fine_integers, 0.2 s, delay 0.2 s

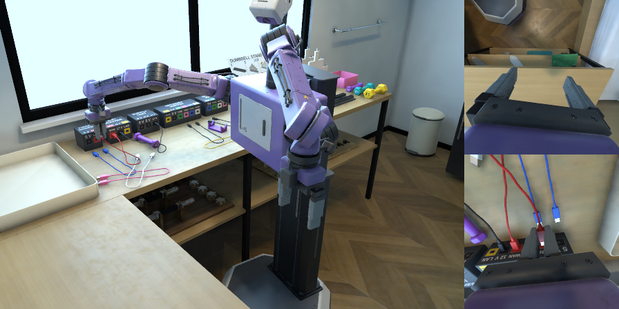R 516 -615 81, 1 -5 -100, 99 17 0, 15. L 329 486 278, 0 0 -100, 0 100 0, 94. Base. Camera 847 1066 801, -46 -77 -45, -86 51 0
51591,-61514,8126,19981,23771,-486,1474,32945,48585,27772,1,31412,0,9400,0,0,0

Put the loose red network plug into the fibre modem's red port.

51552,-61653,7306,19974,23738,-480,0,32923,48607,27764,4,31408,5,9400,0,0,2
